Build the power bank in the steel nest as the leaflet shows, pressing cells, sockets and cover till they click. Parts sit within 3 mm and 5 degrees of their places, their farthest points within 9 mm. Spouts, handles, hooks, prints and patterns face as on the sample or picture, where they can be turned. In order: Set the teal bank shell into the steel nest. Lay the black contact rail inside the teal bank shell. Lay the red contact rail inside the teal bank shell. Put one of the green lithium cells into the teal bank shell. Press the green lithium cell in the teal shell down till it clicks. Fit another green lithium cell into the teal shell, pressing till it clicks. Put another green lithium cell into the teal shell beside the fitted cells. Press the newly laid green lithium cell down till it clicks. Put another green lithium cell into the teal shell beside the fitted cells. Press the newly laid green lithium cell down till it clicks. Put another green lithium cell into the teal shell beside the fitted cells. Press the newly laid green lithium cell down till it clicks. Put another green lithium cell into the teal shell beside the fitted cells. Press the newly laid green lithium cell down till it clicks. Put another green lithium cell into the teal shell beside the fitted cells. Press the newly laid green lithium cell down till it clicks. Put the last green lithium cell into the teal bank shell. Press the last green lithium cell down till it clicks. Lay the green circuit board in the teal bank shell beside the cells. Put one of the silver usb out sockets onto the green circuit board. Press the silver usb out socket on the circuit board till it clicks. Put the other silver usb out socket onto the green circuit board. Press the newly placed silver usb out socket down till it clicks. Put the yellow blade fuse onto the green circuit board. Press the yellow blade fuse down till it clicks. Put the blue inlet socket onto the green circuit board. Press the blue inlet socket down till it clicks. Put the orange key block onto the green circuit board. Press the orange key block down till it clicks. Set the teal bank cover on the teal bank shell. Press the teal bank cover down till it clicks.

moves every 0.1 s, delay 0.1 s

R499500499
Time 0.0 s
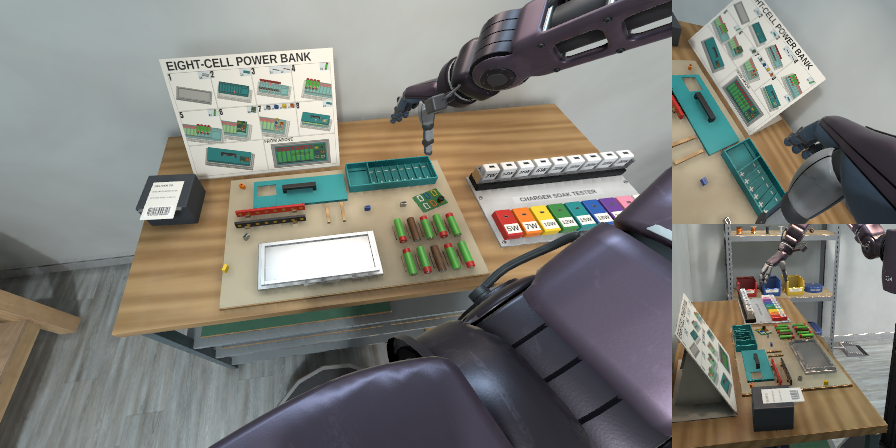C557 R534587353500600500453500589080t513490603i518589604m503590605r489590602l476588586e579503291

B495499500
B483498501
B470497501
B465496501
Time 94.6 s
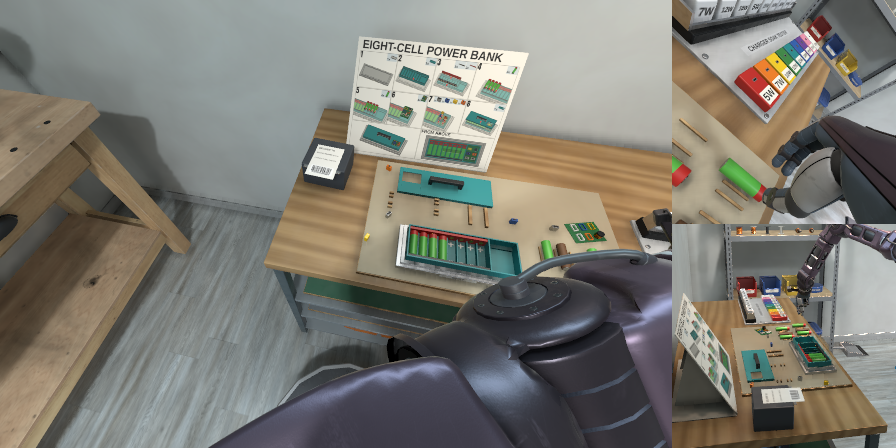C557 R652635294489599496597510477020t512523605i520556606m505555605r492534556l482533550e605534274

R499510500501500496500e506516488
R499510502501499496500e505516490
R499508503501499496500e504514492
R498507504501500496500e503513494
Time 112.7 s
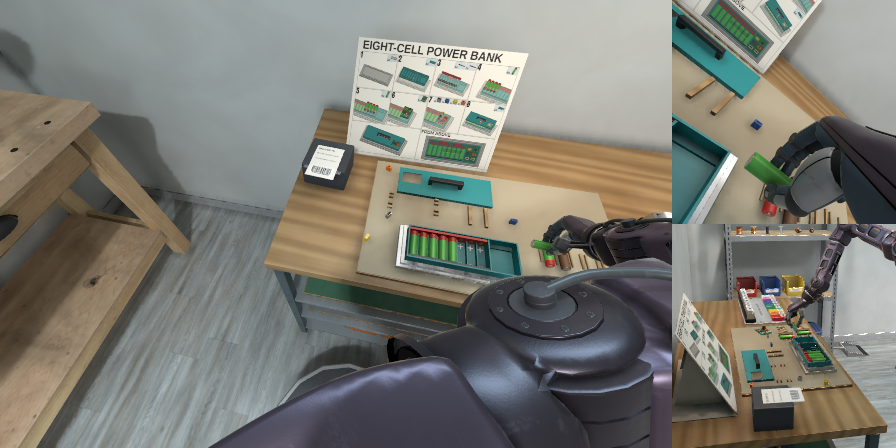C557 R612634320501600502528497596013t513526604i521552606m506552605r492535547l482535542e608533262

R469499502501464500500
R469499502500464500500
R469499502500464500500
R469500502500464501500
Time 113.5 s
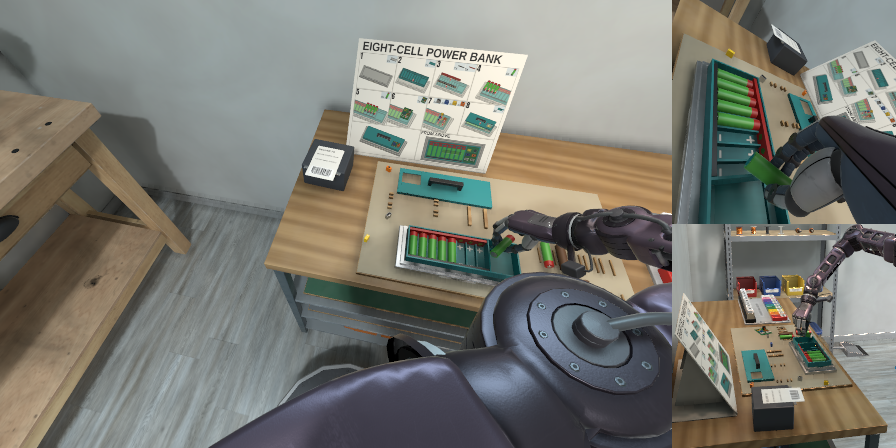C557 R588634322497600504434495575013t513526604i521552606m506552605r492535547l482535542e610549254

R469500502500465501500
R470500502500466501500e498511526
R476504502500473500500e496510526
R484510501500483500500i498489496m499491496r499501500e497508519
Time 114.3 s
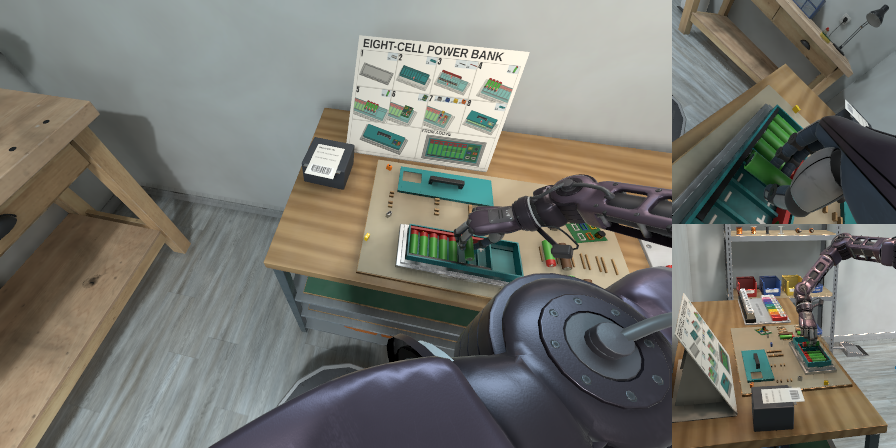C557 R572636322495600501402495520013t513526604i521551605m506552605r491536547l482535542e609554268

hold
R498504500500501500500
R497508500500502499500
R498510500501502499500
R498510500
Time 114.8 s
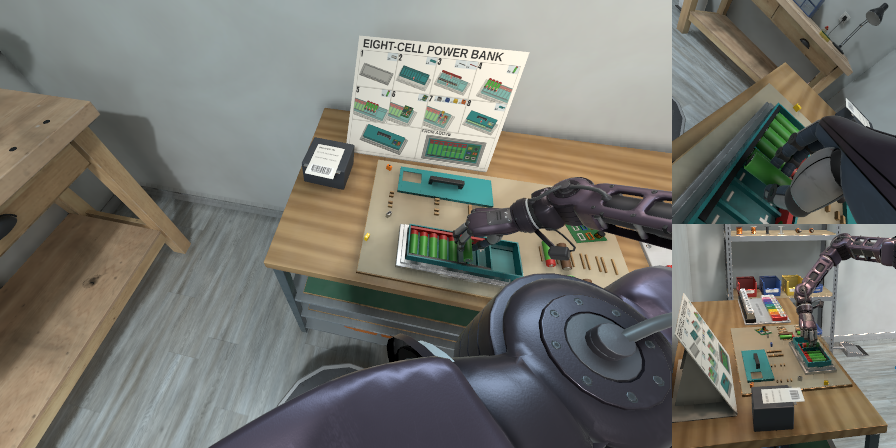C557 R572638322495600502403495522013t513526604i521551605m506552605r491536547l482535542e609554269

hold
R499502500
hold
hold
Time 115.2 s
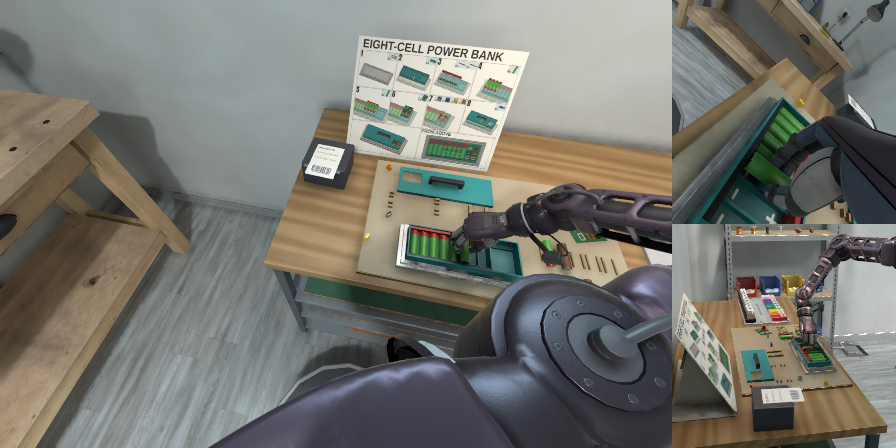C557 R572641322495600502403495522013t513526604i521551605m506552605r491536547l482535542e609555271

hold
Rt502509498i499495499m499495499
Rt500499500i500499500m500499500
Rt500498500i500502500m500502500
Rt500498500i500503500m500503500
hold
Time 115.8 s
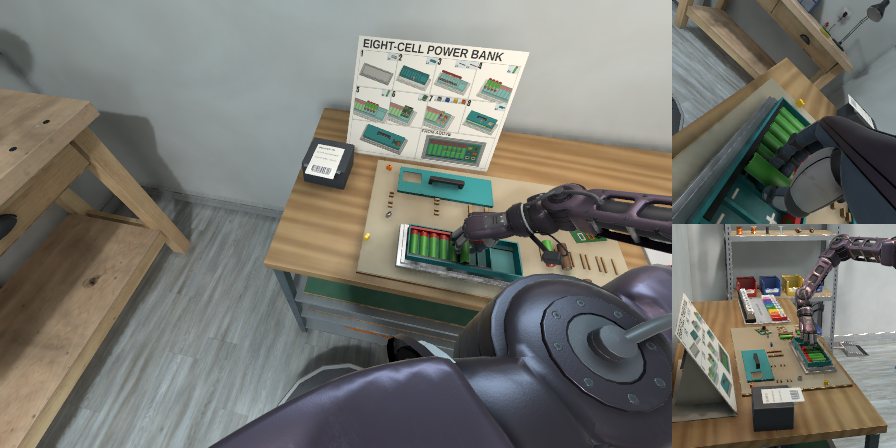C557 R572641322495600502403495522016t513524605i521552606m506553605r491536547l482535542e609555271

Rm500501500
R499496500499500499500
R501488500499500498500
R505488499498499495500i500502500r500500501l500500501
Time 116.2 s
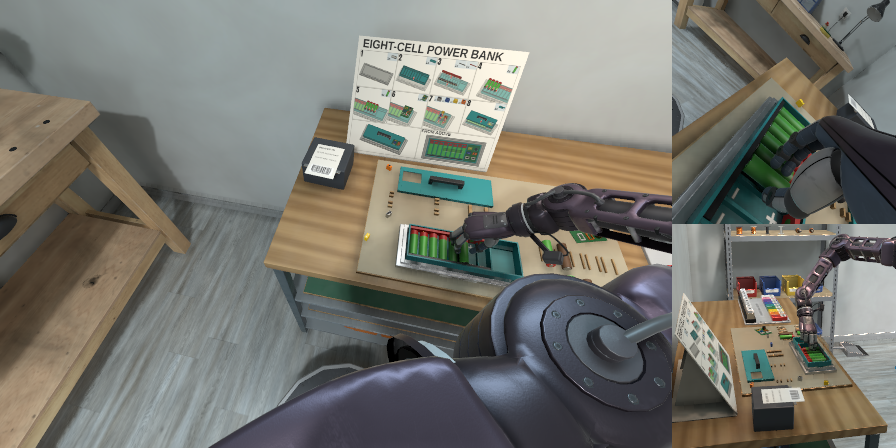C557 R572640322496600502403496522019t513523605i521555606m506555605r491536547l482535542e609554270

R509496497497499491500i500501500r501497503l501498504
R510505497497499491500r500498505l500499503
R506510499i499500500r500499503l501498505
R504512500r500500502
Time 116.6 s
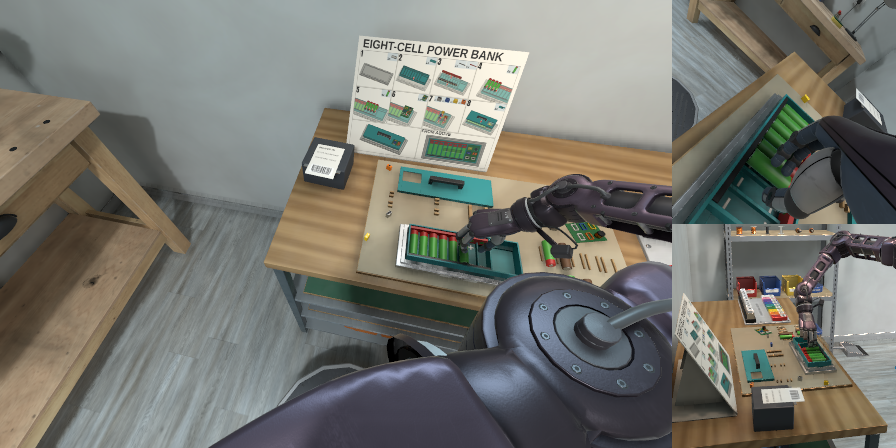C557 R575638322505600499402505521020t513523605i521556606m506555605r492534550l482534545e609551271

R503515500500500499500i499497499m500501500r500500502l501499503
R503514500i499497499
Rr500500502
Ri499498500r500500502
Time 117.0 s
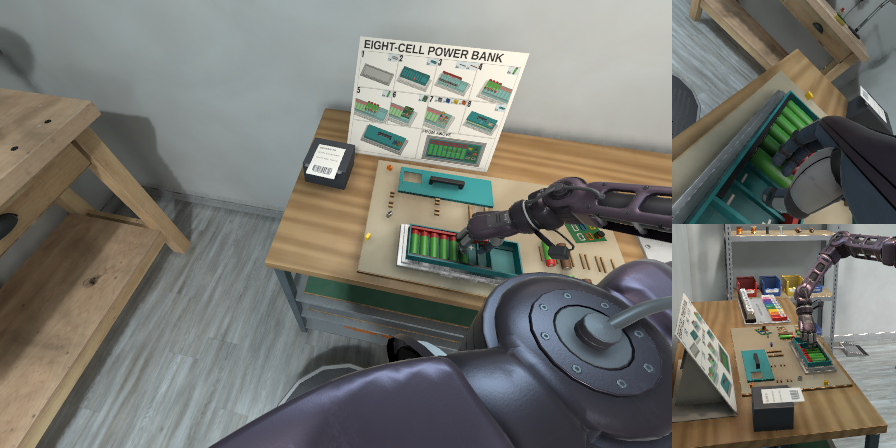C557 R577640323505600499402505521019t513523605i520556605m505554604r492534553l482533549e609552273

Ri499497501
Rm500502502
R504510500m500503502
R504503500
R506494499500503498500i499497501e503496490
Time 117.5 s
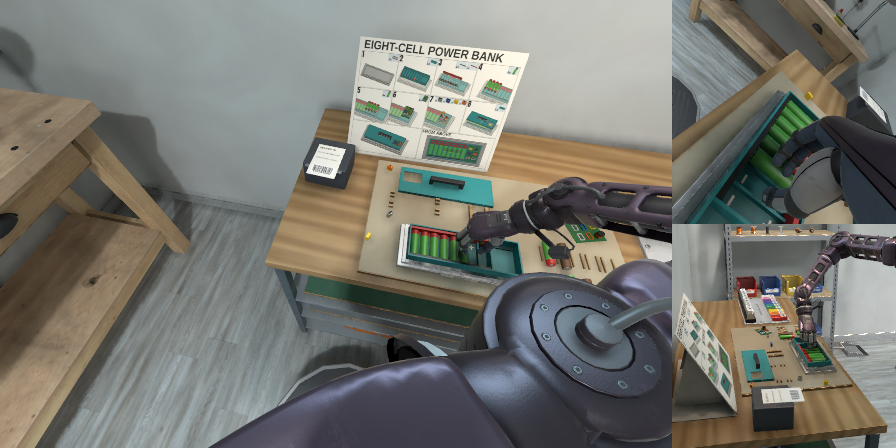C557 R577640322504600498402505521020t513523605i520557605m505554605r492534555l482533549e609552273

R510486498500513499500m500502501e504493479
R513480495501524500500m500499500e505488470
R515484491501531501500i501501500e504486468
R518492490501535501500t499500500m500499499r500500501l500500501e503488469
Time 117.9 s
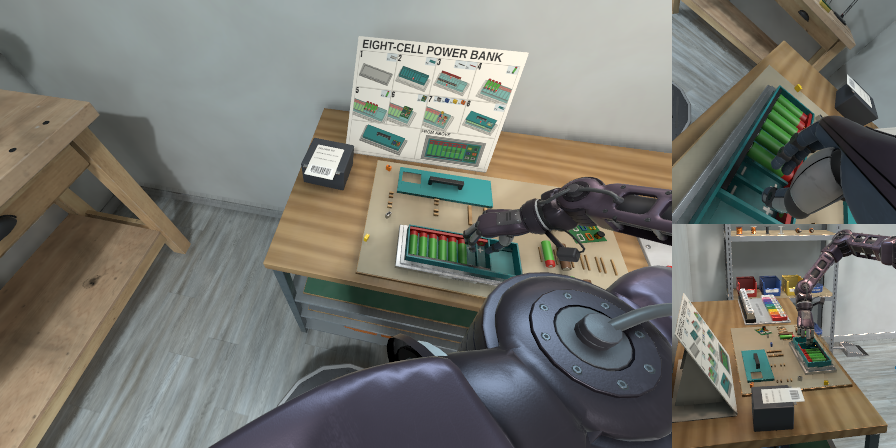C557 R579636321505600498407505537019t513523605i519554606m505557606r492534555l482533549e609550265

R519499492501536501500
R519500493502536502500
R519501492502536501500
R519500491502536501500
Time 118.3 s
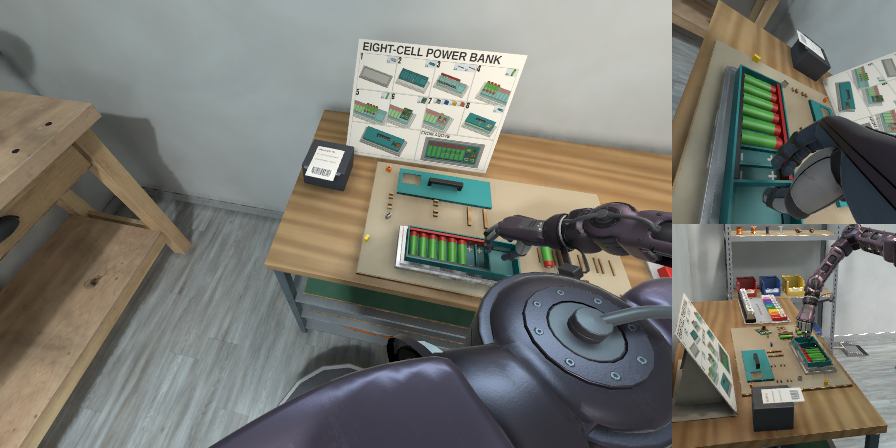C557 R587636318501600498435503576020t512523605i520555606m505556605r492534555l482533550e610546255

R519500491502536501500
R519500492502536500500
R519500492502536500500
R519500493502536499500
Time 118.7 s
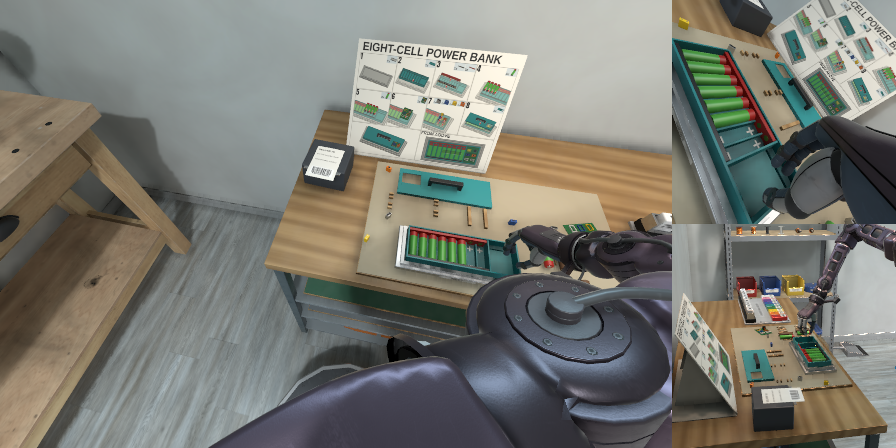C557 R595636314499600500479500598020t512523605i520555606m505556605r492534555l482533550e609537256

R519500492503536499500
R519500492502536499500
R519500492502536499500e497498512
R518500492502536498500
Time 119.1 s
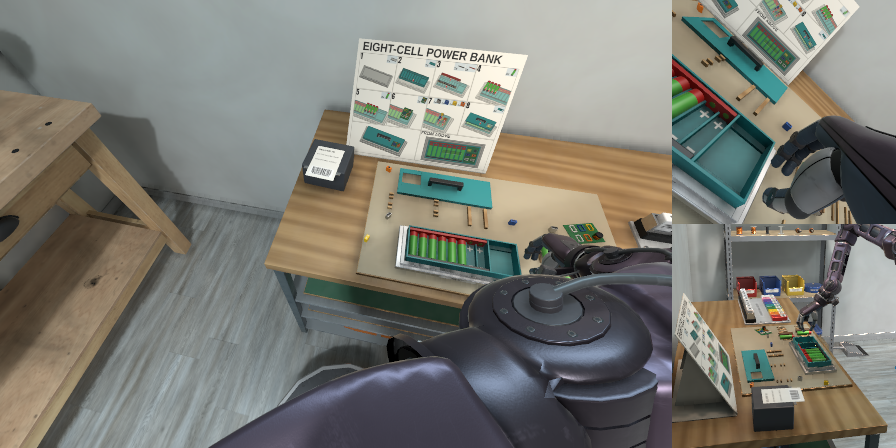C557 R603636311500600504529496596020t512523605i520555606m505556605r492534555l482533550e608533259

R518500492502536498500
R518499492502536498500
R519499493501536498500
R518500493501536498500
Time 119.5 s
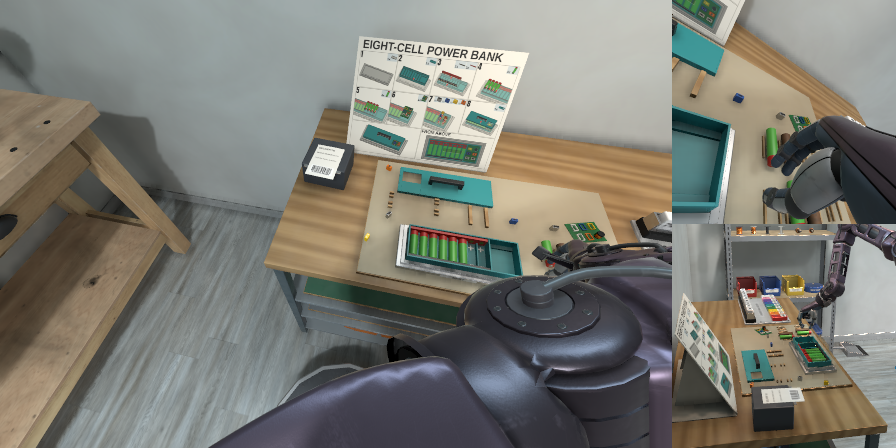C557 R611635308504600505571493570020t512523605i520555606m505556605r492534555l482533550e607532263

R518500492501536497500
R518500492500536497500
R519500493500536497500
R518502493500535498500
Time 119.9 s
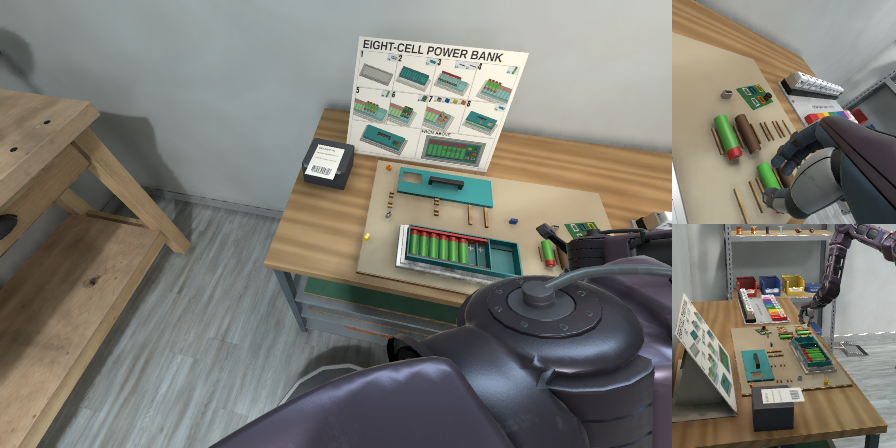C557 R619634304510599503596490528020t512523605i520555606m505556605r492534555l482533550e608535266

R515510494500531498500
R512518495500526498500
R507521497499516499500
R503519499499507499500
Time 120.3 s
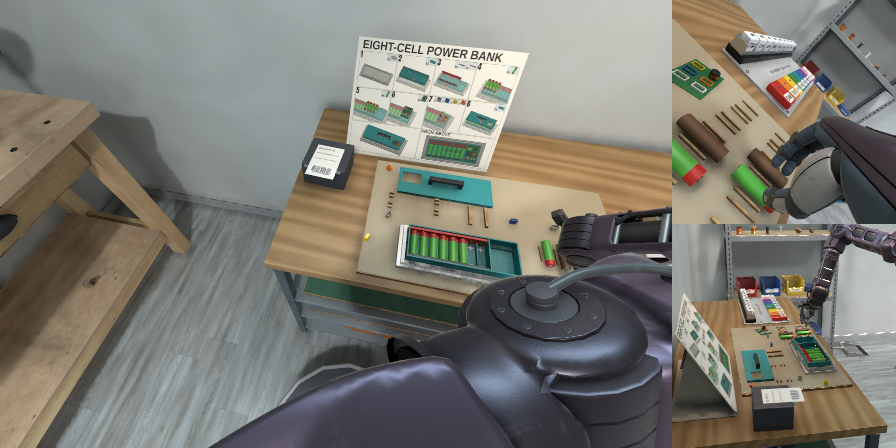C557 R626638302512599499598487485020t512523605i520555606m505556605r492534555l482533550e607541272

R500511499
hold
R499500500
hold
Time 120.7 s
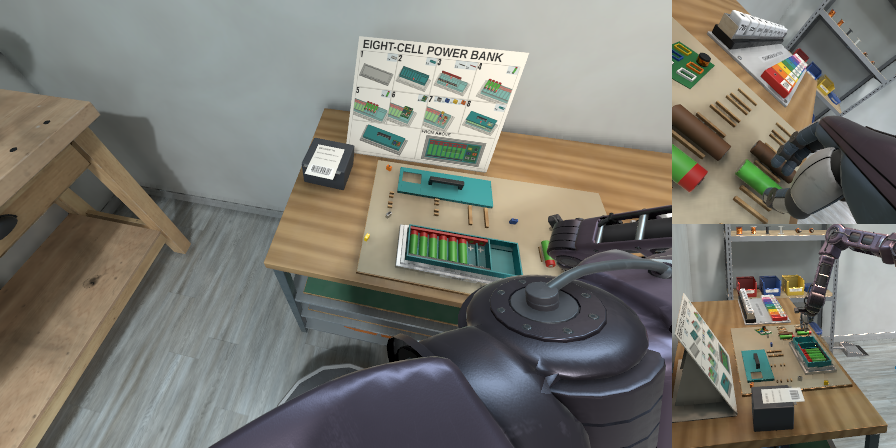C557 R627643301513599497597487479020t512523605i520555606m505556605r492534555l482533550e607544276

hold
hold
R498505500
R498510500
R499512500
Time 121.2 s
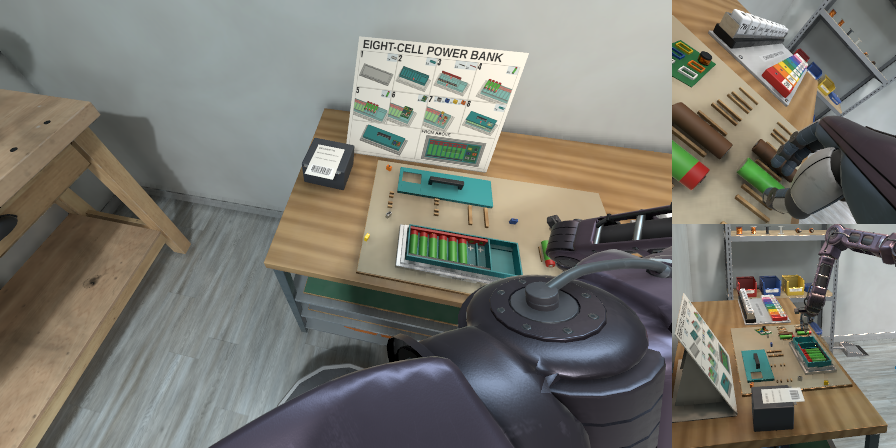C557 R627645301513599497597487479020t512523605i520555606m505556605r492534555l482533550e607545277

R499510501
R499506500
hold
hold
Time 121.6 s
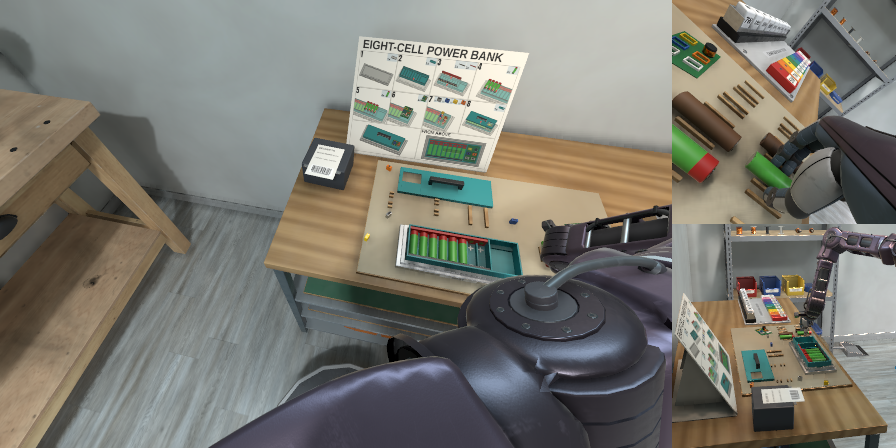C557 R627648301513599497597487479019t512524604i520555606m505556605r492534555l482533550e606548280

R499501500t500499500
hold
Rt500504500i500493499m500495500
hold
Rt500504500i500493499m500495500
Ri499498499m500499499
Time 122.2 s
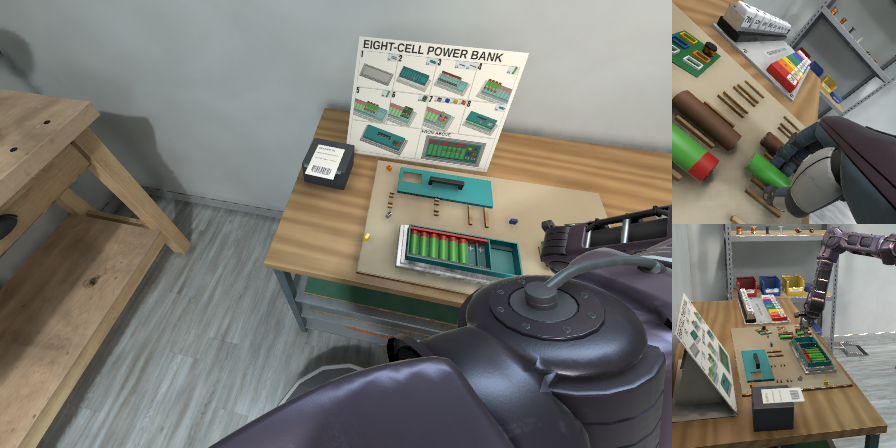C557 R627648301513599497597487479015t513524605i521552606m505553605r492534555l482533550e606548280

Rt501511497i498495498m500497498r500500498l500501499
Rt502518494i498492497m500494497l501500498
Rt502519493i498491497m499493497r500500497
Ri499490497m499492497l501500498
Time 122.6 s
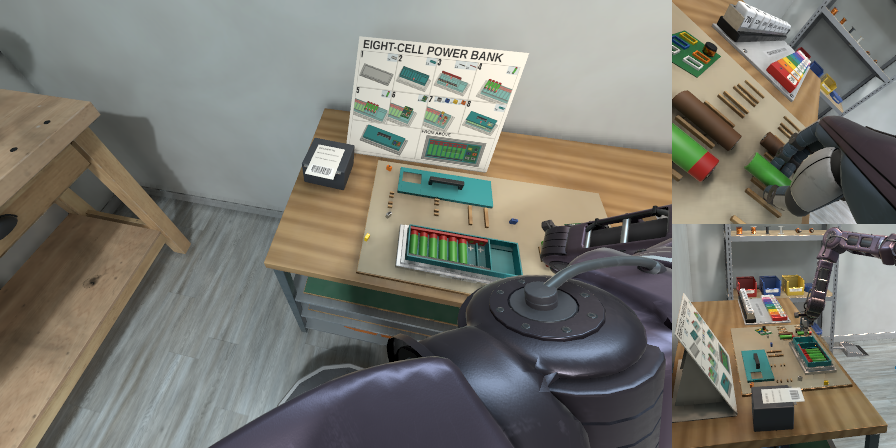C557 R627648301513599497597487479014t513526605i520552605m506552605r492534554l482533549e606548280

Rr500500498l500500498
Rr500500498l500500498
R499495500r500500498l500500498
R499487500
